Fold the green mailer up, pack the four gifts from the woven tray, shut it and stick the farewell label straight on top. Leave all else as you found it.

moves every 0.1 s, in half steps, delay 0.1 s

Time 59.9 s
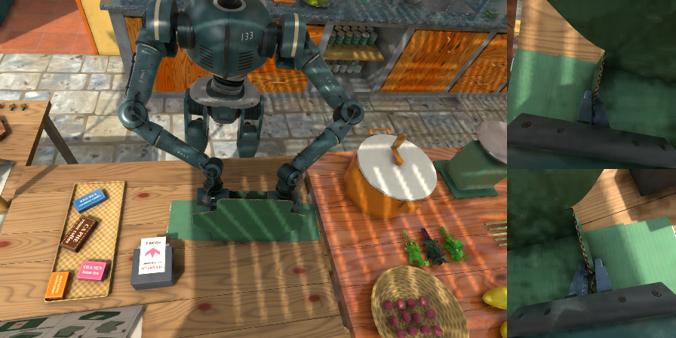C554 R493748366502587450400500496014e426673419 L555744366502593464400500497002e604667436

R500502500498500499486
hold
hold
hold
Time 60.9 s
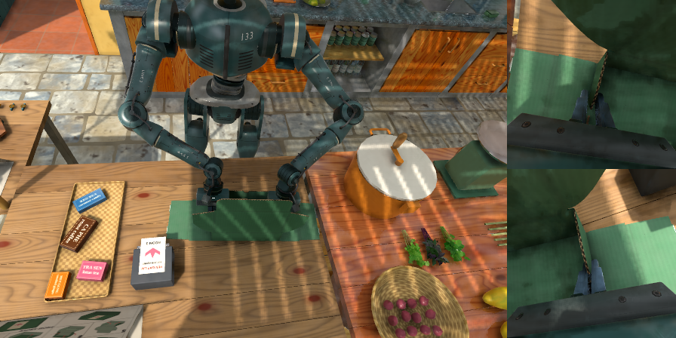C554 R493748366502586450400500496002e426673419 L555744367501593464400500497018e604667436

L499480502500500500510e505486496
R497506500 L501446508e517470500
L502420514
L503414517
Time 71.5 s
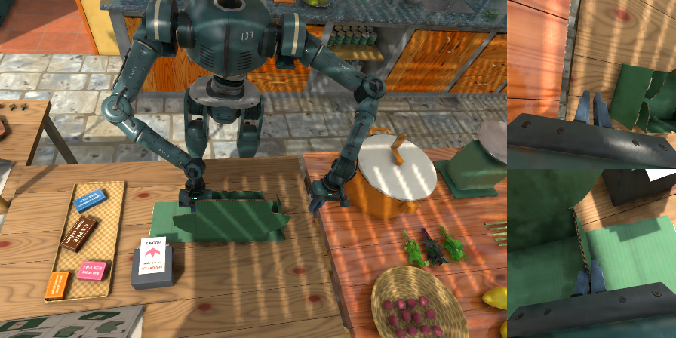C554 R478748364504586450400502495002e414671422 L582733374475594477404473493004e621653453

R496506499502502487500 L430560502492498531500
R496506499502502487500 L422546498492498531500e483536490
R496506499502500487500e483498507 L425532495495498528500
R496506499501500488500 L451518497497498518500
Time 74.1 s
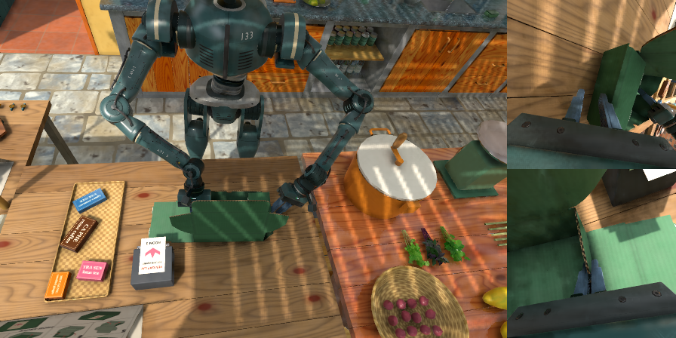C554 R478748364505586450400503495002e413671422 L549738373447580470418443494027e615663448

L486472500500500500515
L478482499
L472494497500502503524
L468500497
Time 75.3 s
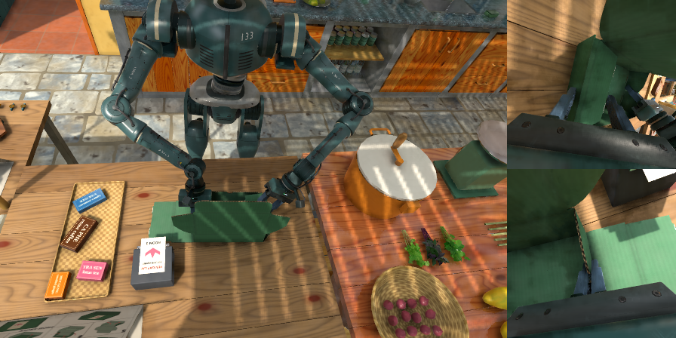C554 R478748364503586450400501496002e414671421 L537732373447579470418443495057e612662442

L495504497501500491500
L492508494502502484500
L490508493501502481500
L490510493501502478500
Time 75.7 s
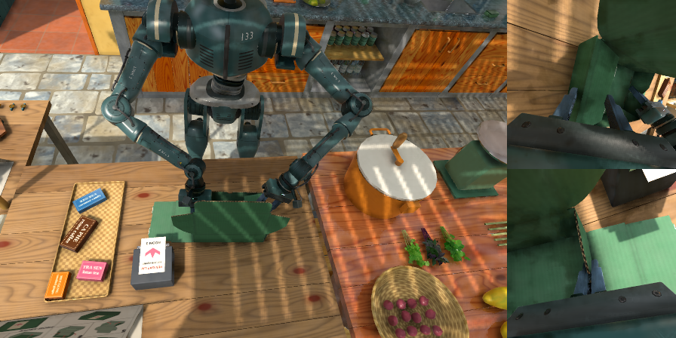C554 R478748364503586450400501496002e414671421 L536732372453583471414450495051e610661440

L492512494502502477500
L495514497501502474500
L497514498501500474497
L497516500501500474497
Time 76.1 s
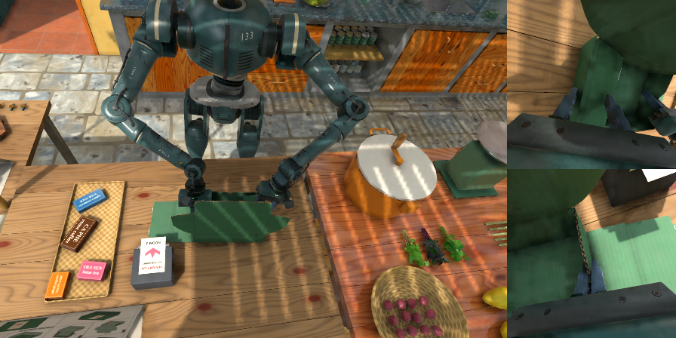C554 R478748364502586450400500496002e414671421 L535735371468591472406466495051e606661435

L498516499499500477500
L500516497496500478500
L500518497496498478500
L500520497496498478497
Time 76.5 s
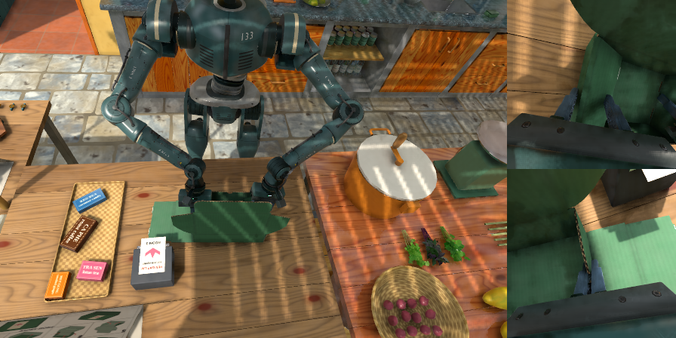C554 R478748364502586450400500496002e414671421 L534737371484594471402482495048e601662430

L502528497494500478500
L505536496491500479491
L510538497490500483495
L507534497490500490500e488512499
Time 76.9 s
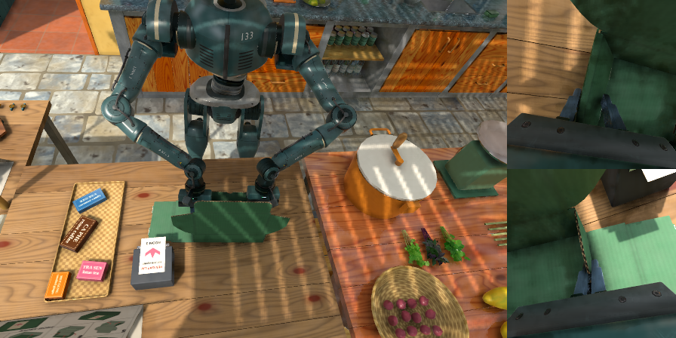C554 R478748364502586449400500496002e414671422 L535743370500594466400498495038e595664427

L508522496493500495495
L507508497498500499471
L510502497
L511498498500498500490
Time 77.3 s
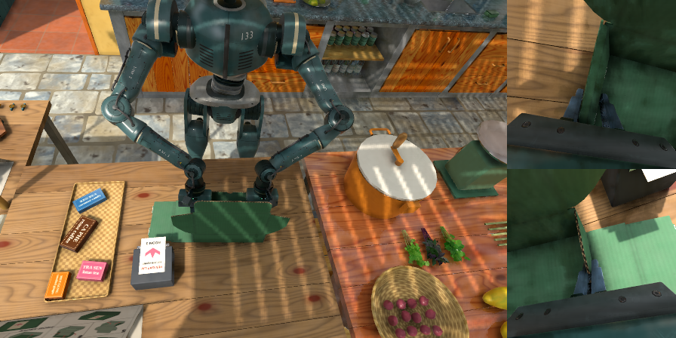C554 R478748364503586449400501496002e414671422 L536747370501593463400500495029e594666427

L514498500500498497490
L516498499501498496490
R496506502500500503500 L514496498500500493490
L511496498501498491490
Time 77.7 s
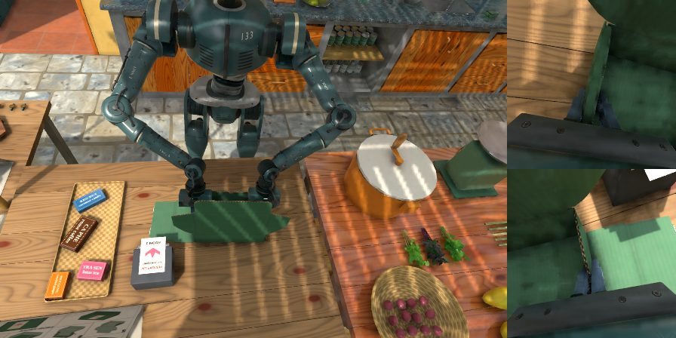C554 R479748364503586450400501496002e414671422 L538746370500593463400498495024e595665428

L508498499500498493490
L507500500500498493490
L506502499499498494490
L506502499501498496490
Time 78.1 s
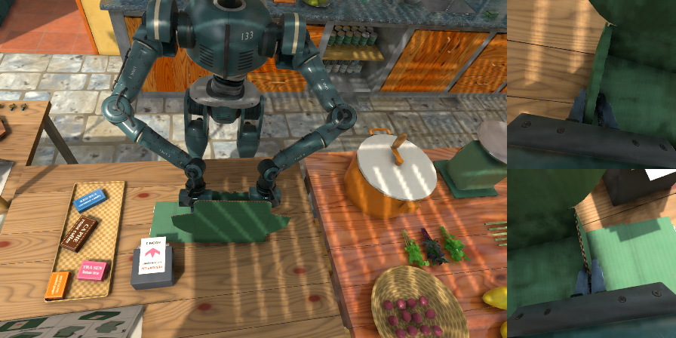C554 R479748364503586450400501496002e414671422 L538745370502593462400500495021e596665428

L506502499502500494490
L504500498500500493490
L503502500499498494491
L503500500501498496492
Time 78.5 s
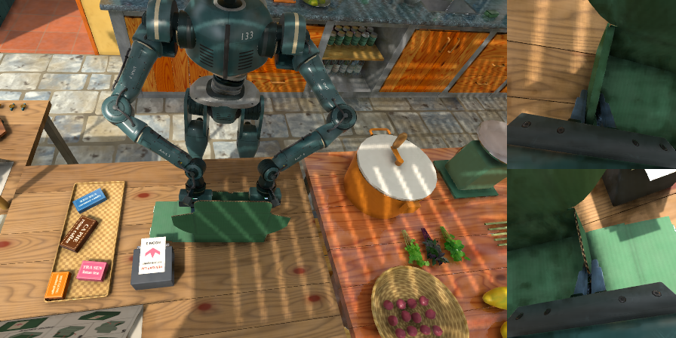C554 R479748364503586450400501496002e414671422 L539745370502593462400501495016e596665428

L501500498501498496492
L501500498501500496492
L500502500500500497493
L498500499500498497495
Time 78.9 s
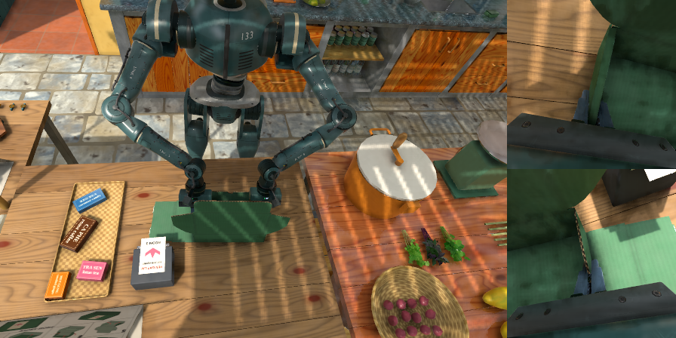C554 R478748364503586450400501496002e414671422 L539745370503593462400501495010e596665428

L498498499501498498495
L501496498501498498495
L501496498501498498495
hold
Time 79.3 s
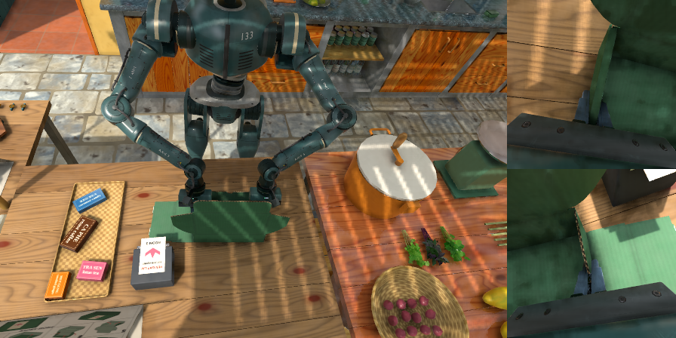C554 R478748364503586450400501496002e414671422 L539745370503593462400502495009e596665428

hold
L501508496494498498507
L502516494484498498500
L502520494480498498507
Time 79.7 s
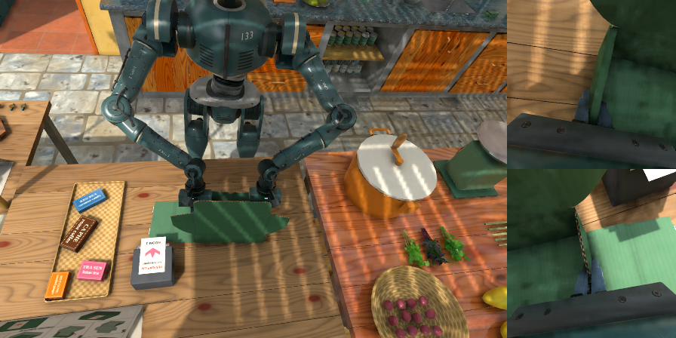C554 R478748364502586450400500496002e414671422 L539746369503592460400502496010e595665428

R499506502 L502520497481498496500
L503520500490498497507
hold
hold
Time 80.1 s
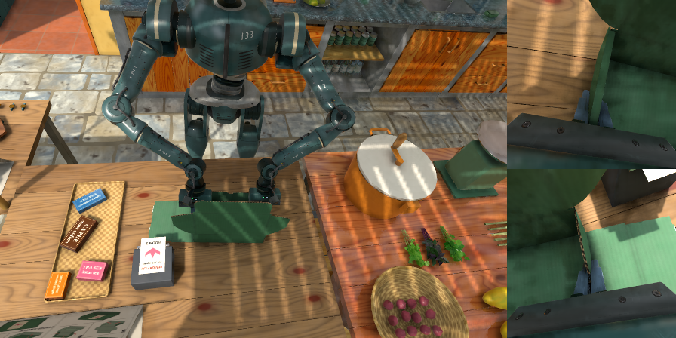C554 R478748364502586450400500496002e415671421 L539747369503587451400501496010e596667430

hold
hold
L503526502
L503534502
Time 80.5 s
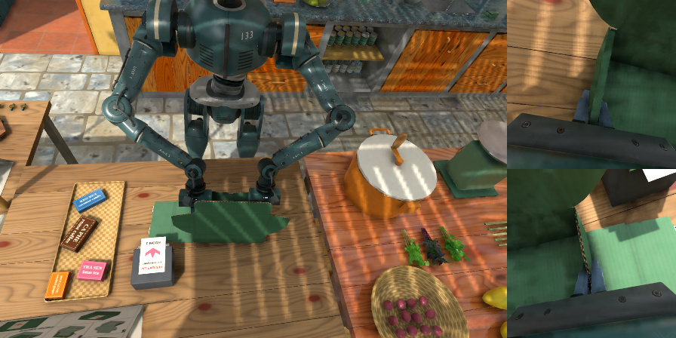C554 R478748364502586450400500496002e415671421 L539747369503587451400501496010e596667430

L503538502e487516498
L503542502e487516498
hold
L503538502
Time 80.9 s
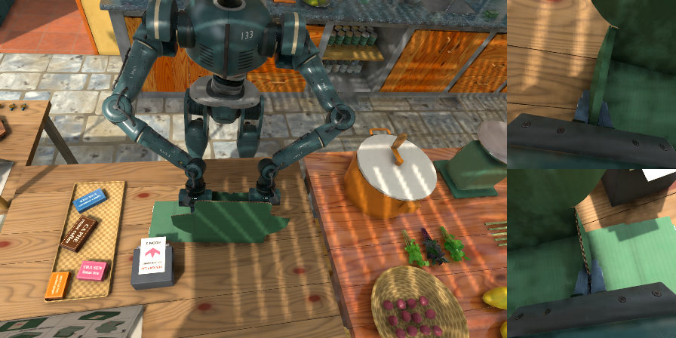C554 R478748364502586450400500496002e415671421 L539747369503588452400501496010e596667429

L503522502
L503508502
L502504501
hold
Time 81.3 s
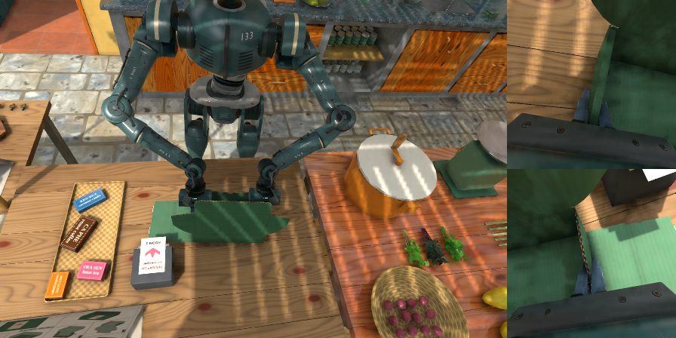C554 R478748364502586450400500496002e414671421 L539747369503588452400501496010e596667429

L502506501495498497500
hold
hold
L502522501
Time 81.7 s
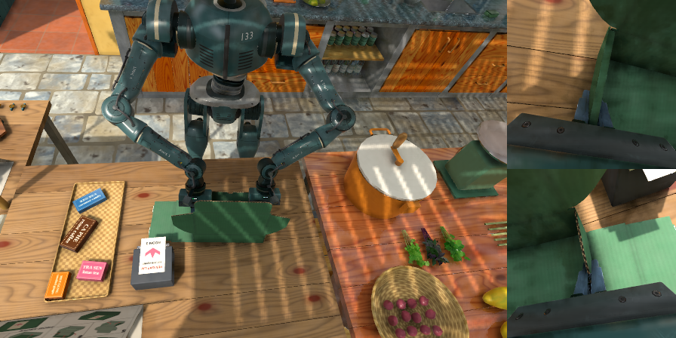C554 R478748364502586450400500496002e414671421 L539747369503587451400501496010e596667429

L502534501
L503540502
L503544502
L503544502
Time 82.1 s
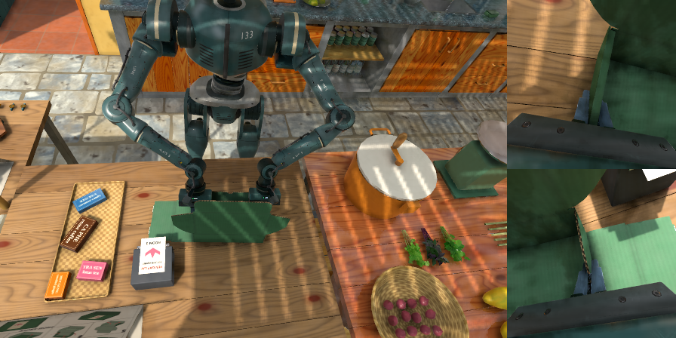C554 R478748364502586450400500496002e415671421 L539747369503587451400501496010e596667430

L504544501
hold
L503540500
L503524500
L503508500
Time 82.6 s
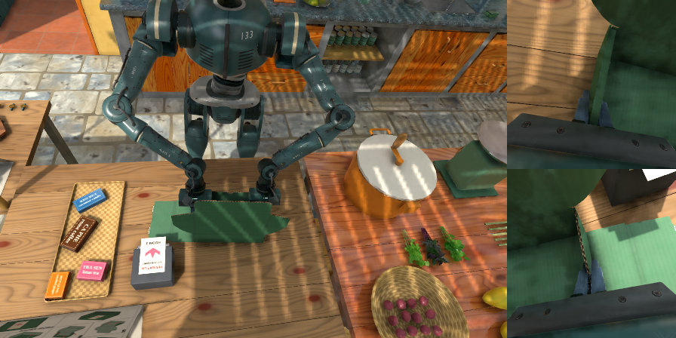C554 R478748364502586450400500496002e415671421 L539747369503588452400501496010e596667429

L503504500
hold
hold
R498506499500500500515 L502506501497498498490
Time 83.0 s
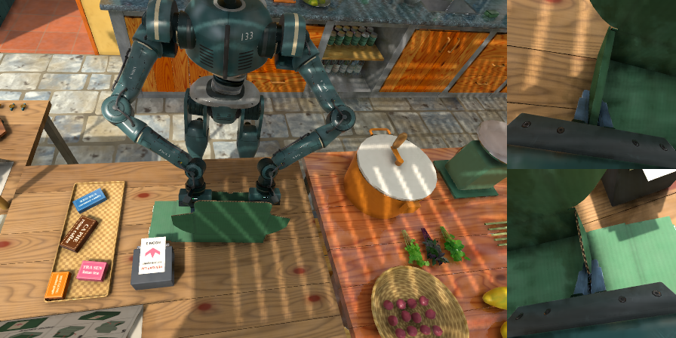C554 R478748364502586450400500496002e414671421 L539747369503587451400501496010e596668430

hold
hold
hold
R499498502500498500510
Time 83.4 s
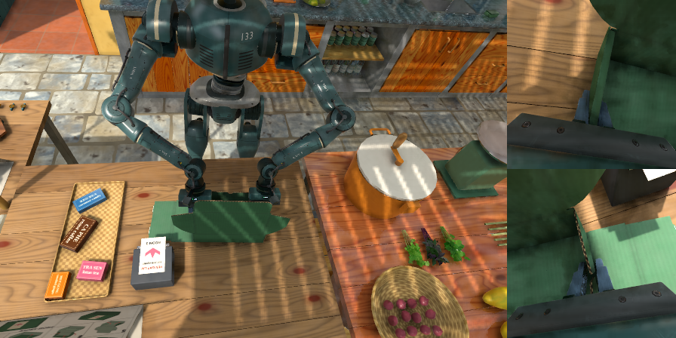C554 R478748364502586450400500496017e414671421 L539747369503587451400501496009e596668430

R500466507e485476494 L503506500498498499500
R497426510500500500500 L503506500497498500500
R495410511503500495500
R489418512507500490500
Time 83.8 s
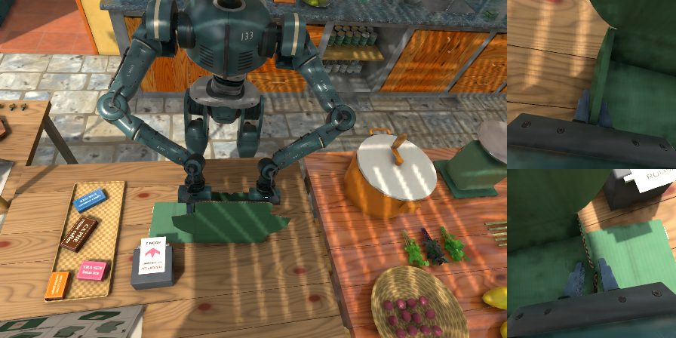C554 R478740366503587450400500495027e411667420 L539747369503587451400500495009e597668430

R473438507508500486500
R457458506509498484479
R433478504513498482500
R416492501514498480500e419472548
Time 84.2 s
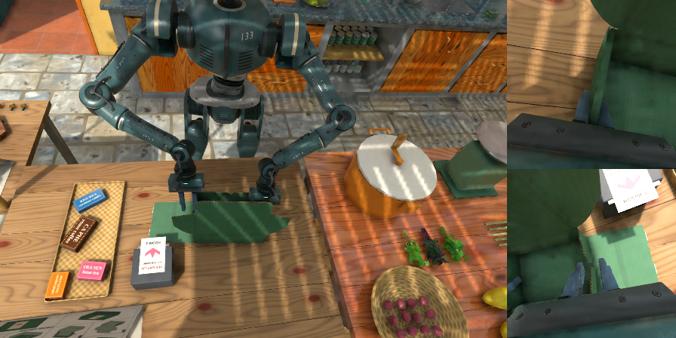C554 R472726368511589455401510495027e400660423 L539747369503587451400500495009e597668430

R404506500514496478500e422474555
R402516499514496478500
R404526500515498476500 L502506501497500500500
R408532501515498476500
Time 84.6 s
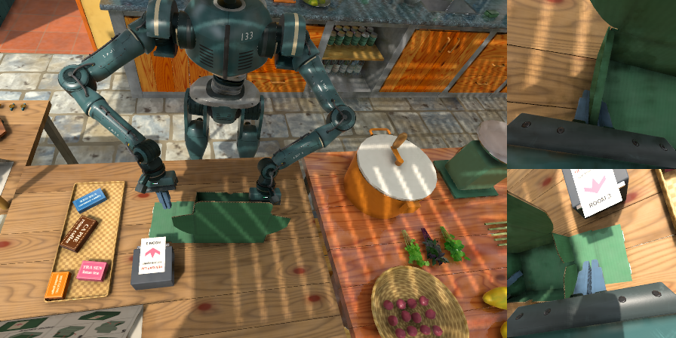C554 R453727368526590464403526494003e384656434 L539747369503587451400500495009e597668430

R410538502514498478500
R417536502514496480500 L500506500
R447524502509498487500 Le498496496
hold
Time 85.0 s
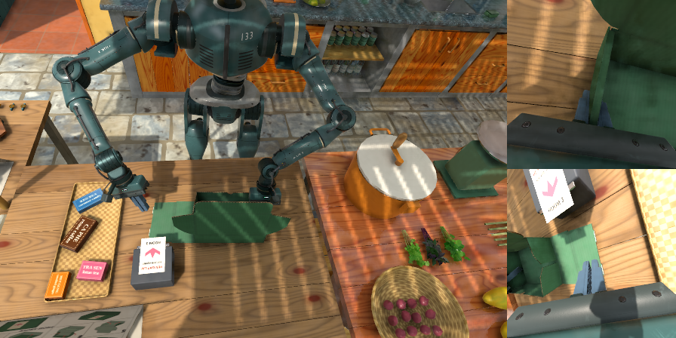C554 R434734368541587474409542496003e377657443 L539747369502587451400500495009e597668430

hold
hold
R500500500
R501502498500498497500
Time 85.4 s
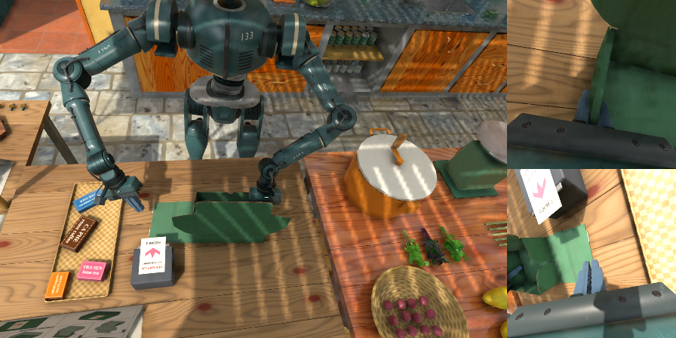C554 R432735369543587475410544497003e377658444 L539747369502587451400500495009e597667430

R507512493501496488500 L502506501498500503500
R515524489501496478500 L502506501497500508500
R516532492501498474500 L502506501496500512500
R514534498503500472500 L502506501497500515500
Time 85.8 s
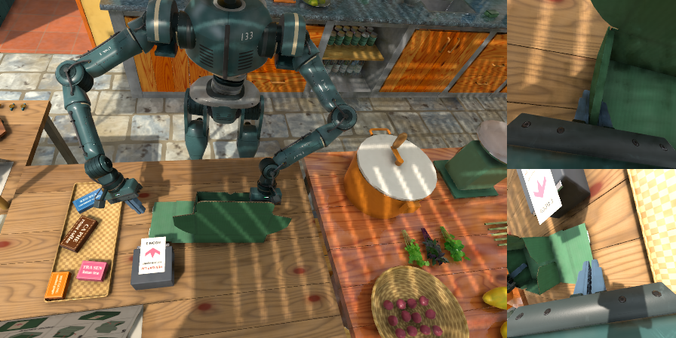C554 R433737367551583477414551495003e379661443 L539747369500587451400497495009e598667430

R516534502501500474500 L502506501497500518500
R523532502500500476500 L502506501498500516500
R532524501500500483500 L500504500497500510500
R539514501501500488500 L500504500497500505500
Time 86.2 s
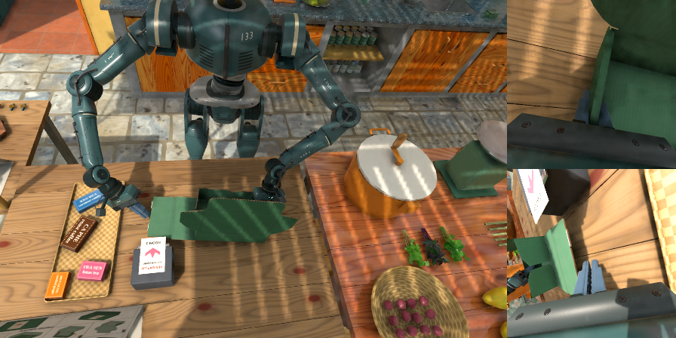C554 R437744367566572478426567495003e383671444 L540747369491586450401486495009e601666433

R545506503500500493500e513508492 L500504500497500500500
R549500503501500496500 L499506502498500496500
R552494503501500496500 L497506500498500489500
R552492503501500496500 L497506500499500484500
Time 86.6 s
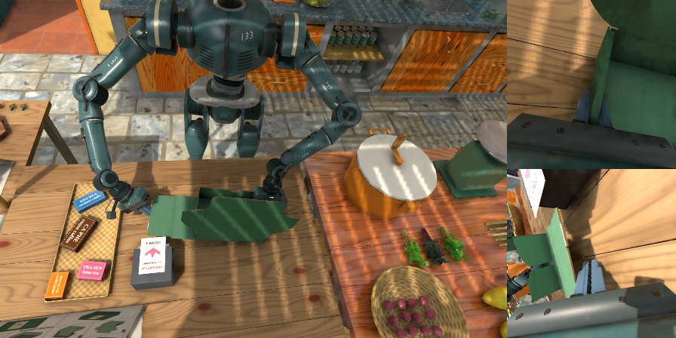C554 R446746368571567478430572496003e386673443 L540747369490586450401486495009e601666434

R549482503 L497506500498500482500
R543472501500500500509 L497506500499500484500
R534470500499500502500 L499506502498500489500
R530474502500500503514 L499506502497500493500
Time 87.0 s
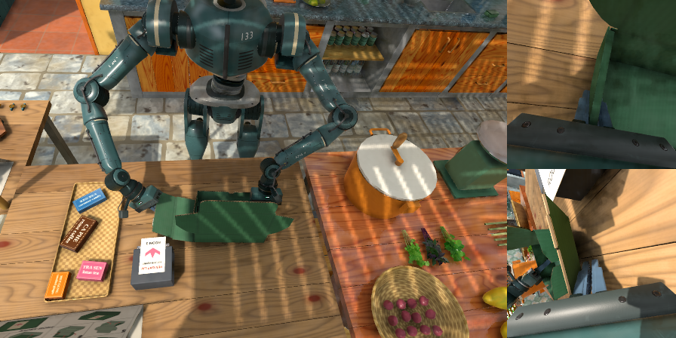C554 R456742368572566478432573496008e387673441 L539747369500587451400497495009e598667431

R533474502500500503500
R536478501499500502508e502482484
R539482501499500504500
R542484500500500507504
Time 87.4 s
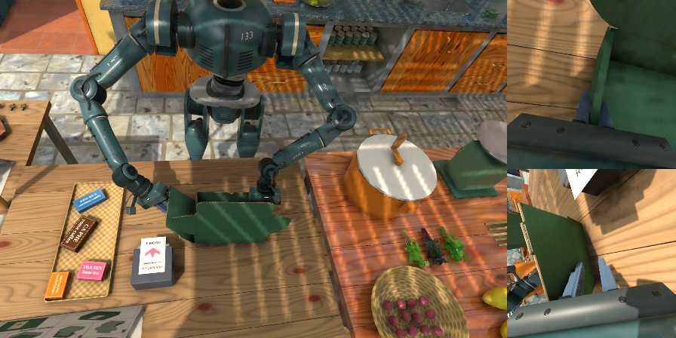C554 R463737369571567478430572496028e387669439 L539747369503587451400500494009e597667430

R545484503500500514500
R543484501499500519514
R539484501498500520500
R536486501499500519516
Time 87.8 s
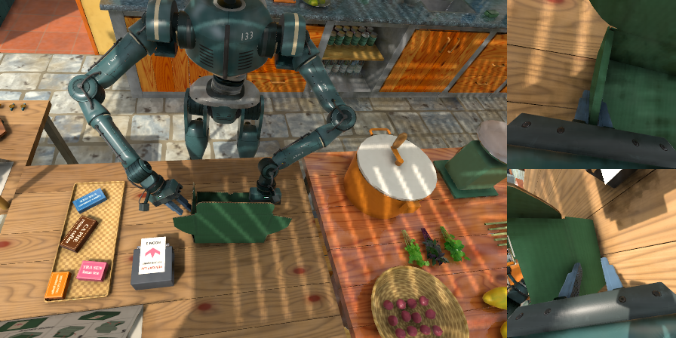C554 R472733369564574478424565495040e390663432 L539747369502587451400500495009e597667430

R548492505500498510500 L494506501
R563498508500498503500e535494471
R557504509501496506500e538496471
R549506511500496510500e539492469
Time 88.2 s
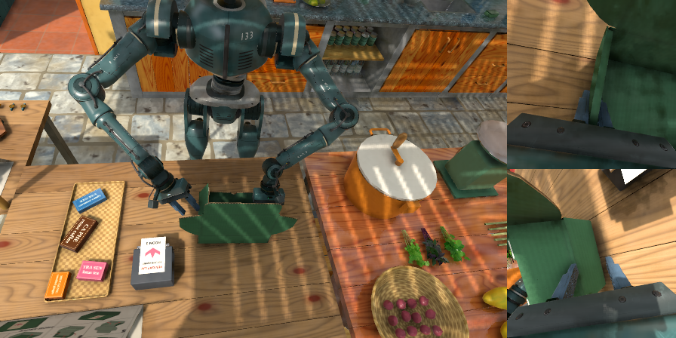C554 R475732368554580476417555497050e394658427 L543747369502587451400498494009e599666432

R546508511500496514500
R548510512501494516500
R551512512502494518500
R550516513502494518500
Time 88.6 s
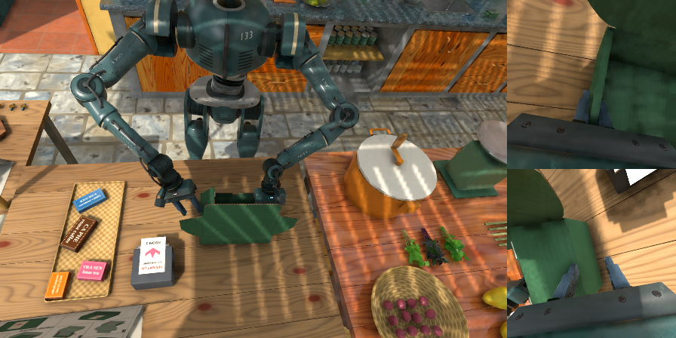C554 R476733368542587475410543497048e398655423 L544747369504587451400501493009e599666432

R550522513502494518500
R550528513502494518500
R550538513500496517500
R550546513498496516500
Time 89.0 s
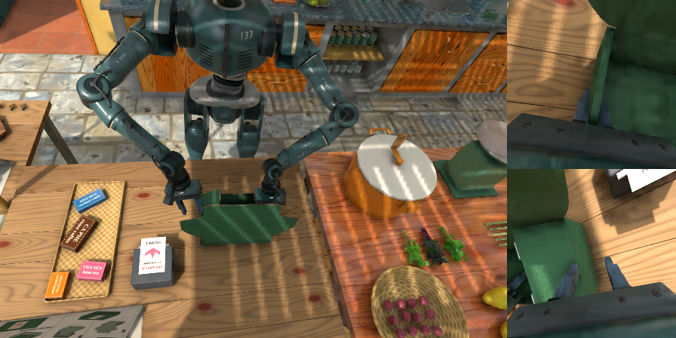C554 R476732368526593473403526496047e404651418 L545747369505587451400501493009e599666431

R501504496501500498500 L501504496500500500500
hold
R507506493502498494494
hold
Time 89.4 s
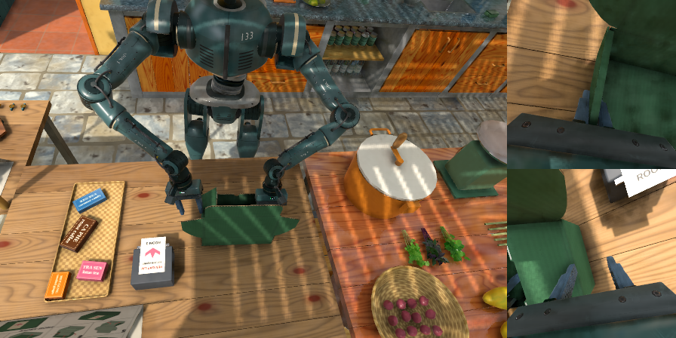C554 R476732367522594472403522497055e405651418 L546747368505587451400501492009e600666432

hold
hold
hold
hold
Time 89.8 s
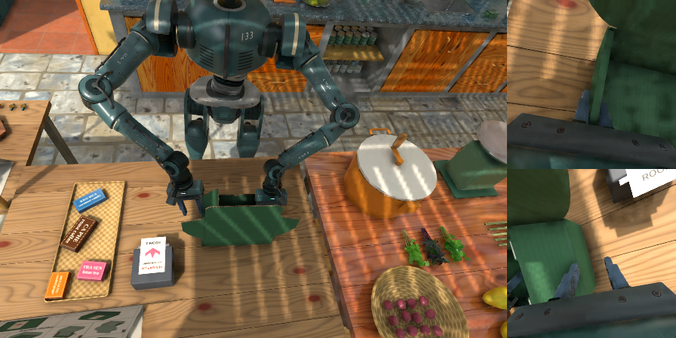C554 R477732367523593472403523496047e405651418 L546747368505587451400501492009e600666432

hold
hold
hold
hold
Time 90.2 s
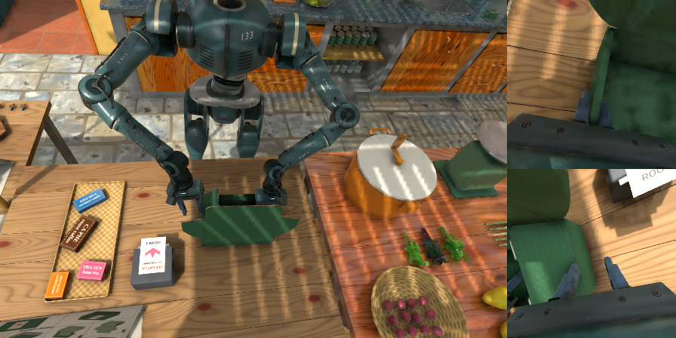C554 R477732367523593472403523496047e405651418 L546747368505587451400501492009e600666432

R499508504503500500491
R498508503505498493500
R493508503505494486500
R489510502504492483500 L496504502500500500500
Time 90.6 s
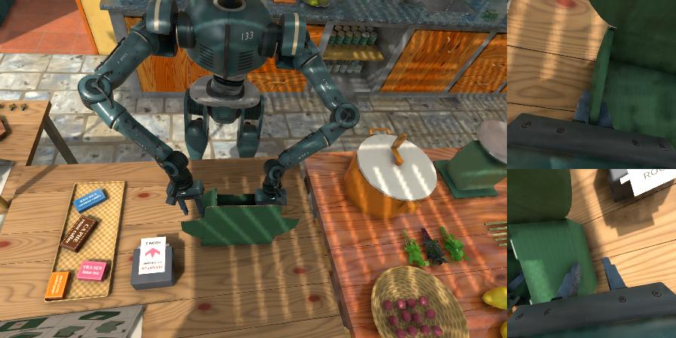C554 R477731367526593473403525496038e404651418 L545747368505587452400501492009e599666432

R488510503506492482496
R490508503507496476500 L497504500
R490506503506498467504
R494500501504500466500
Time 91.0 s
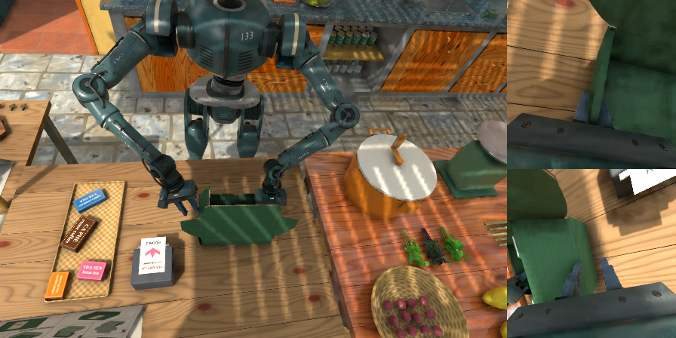C554 R475732367541589478409540492034e399654422 L545747368504587452400501493009e599666432

R501494498503500472511
R514494500502500484500e494506508
R522494501
R516496502
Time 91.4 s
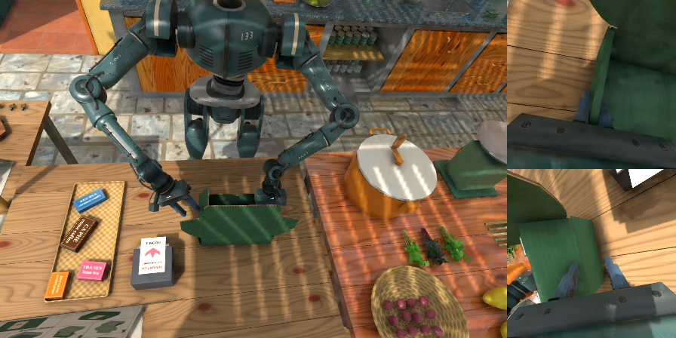C554 R476731367557579480418557493047e394659427 L545747368504588452400501493009e599666432

hold
hold
R500502500
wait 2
R499502502
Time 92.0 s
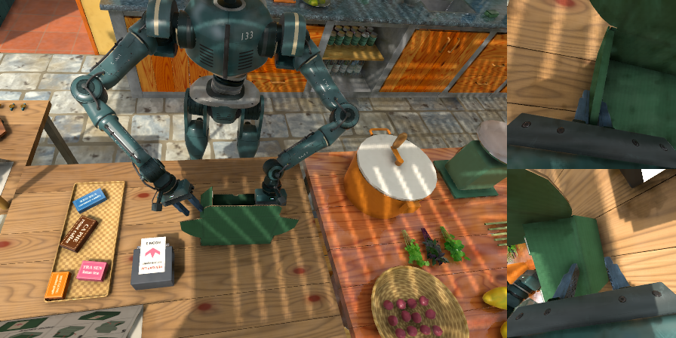C554 R478731368558579480418557493048e395659426 L545747368504588452400501493009e599666432

hold
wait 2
R515502503499500502508
R529504504497500500500
R544504504
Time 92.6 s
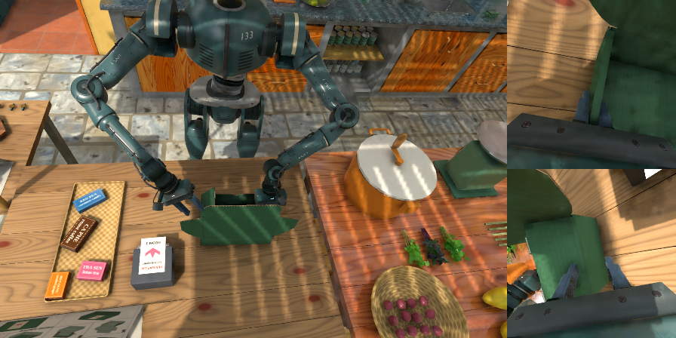C554 R480731368557579479418557493054e396659426 L545747368504588452400501493009e599666432

R548504505500500500496
R538506502499500509500
R517510500498500516500
R508510499499500522500
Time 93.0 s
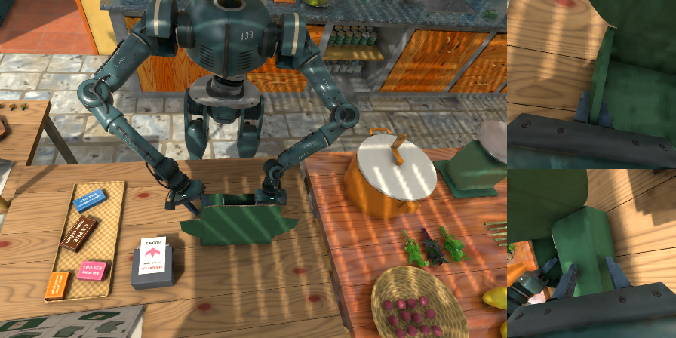C554 R487732369554581478416554493051e401659422 L545747368504588452400501493009e599666432

R506510499498500523500
R504512501498500523500
R503516500499500526500e537484480
R503516500499500526497e540484479
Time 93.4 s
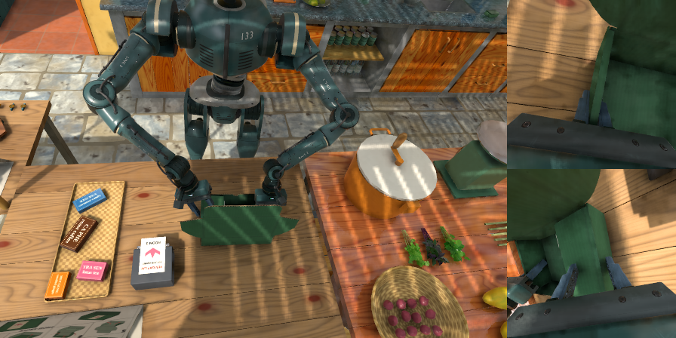C554 R488734369540589477408539492051e407656418 L545747368504588452400501493009e599666432

R503514500497500525500e541488480
R501516498495502524500
R502518497494502523500
R502518497495500521500
